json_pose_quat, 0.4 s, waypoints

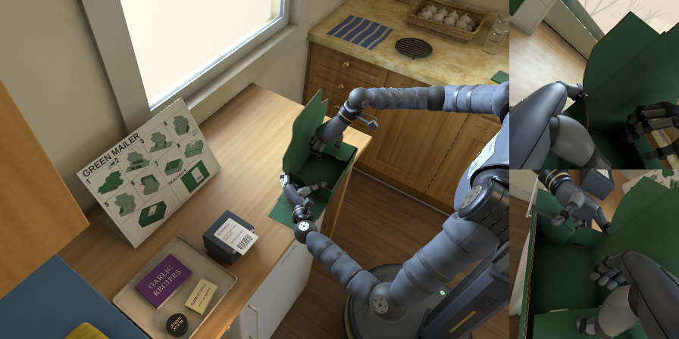R 541 -19 975, 1 -1 -100, 45 89 -1, 56, tips 14 12 125, 21 84 125, 4 84 125, -13 84 121, -28 87 109. L 557 110 958, 7 -100 -6, -100 -7 1, 96, tips 22 28 116, 22 -119 118, 2 -110 124, -10 -40 66, -23 -39 59. Base. Camera 211 882 1957, 38 -53 -76, -81 -58 0
{"right": {"position": [0.541, -0.019, 0.975], "rotation": [0.006, 0.232, 0.973, -0.004], "gripper": 0.056, "thumb": [0.014, 0.012, 0.125], "index": [0.021, 0.084, 0.125], "middle": [0.004, 0.084, 0.125], "ring": [-0.013, 0.084, 0.121], "little": [-0.028, 0.087, 0.109]}, "left": {"position": [0.557, 0.110, 0.958], "rotation": [0.471, 0.533, -0.494, 0.500], "gripper": 0.096, "thumb": [0.022, 0.028, 0.116], "index": [0.022, -0.119, 0.118], "middle": [0.002, -0.110, 0.124], "ring": [-0.010, -0.040, 0.066], "little": [-0.023, -0.039, 0.059]}, "base": [0.000, 0.000, 0.000]}

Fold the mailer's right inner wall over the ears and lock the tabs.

{"right": {"position": [0.543, -0.036, 1.026], "rotation": [0.014, 0.211, 0.977, 0.028], "gripper": 0.062, "thumb": [0.016, 0.008, 0.125], "index": [0.021, 0.085, 0.125], "middle": [0.004, 0.085, 0.125], "ring": [-0.013, 0.085, 0.121]}, "left": {"position": [0.556, 0.108, 0.948], "rotation": [0.456, 0.524, -0.511, 0.507], "thumb": [0.014, 0.030, 0.114], "index": [0.022, -0.121, 0.117], "middle": [0.004, -0.108, 0.125], "little": [-0.022, -0.039, 0.060]}}
